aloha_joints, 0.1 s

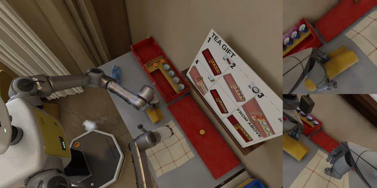R joints 45 58 -66 125 26 -75 80, 595 -206 108, 0 0 -100, 100 1 0, 20, tips 16 33 134, 25 69 136, 6 69 135, -12 69 131. L joints 51 16 -55 87 43 -95 65, 612 -6 34, -47 0 -88, -88 0 47, 62, tips 12 -12 134, 25 -91 136, 7 -90 136, -12 -91 131. Torso joints 760. Base. Camera 448 -347 1169, 14 37 -92, 88 -48 -6
[0.884, 0.287, -0.962, 1.514, 0.746, -1.657, 1.140, 0.60, 0.012, -0.012, 0.134, 0.025, -0.091, 0.136, 0.007, -0.090, 0.136, -0.012, -0.091, 0.131, 0.787, 1.012, -1.160, 2.175, 0.457, -1.317, 1.398, 0.19, 0.016, 0.033, 0.134, 0.025, 0.069, 0.136, 0.006, 0.069, 0.135, -0.012, 0.069, 0.131, 0.760, 0.000, 0.000, 0.000]

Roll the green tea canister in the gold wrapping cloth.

[0.884, 0.287, -0.962, 1.514, 0.746, -1.657, 1.140, 0.61, 0.012, -0.011, 0.134, 0.025, -0.091, 0.136, 0.007, -0.091, 0.136, -0.011, -0.092, 0.131, 0.787, 1.012, -1.160, 2.175, 0.457, -1.317, 1.398, 0.19, 0.016, 0.032, 0.134, 0.025, 0.069, 0.135, 0.007, 0.069, 0.136, -0.011, 0.068, 0.132, 0.760, 0.000, 0.000, 0.000]
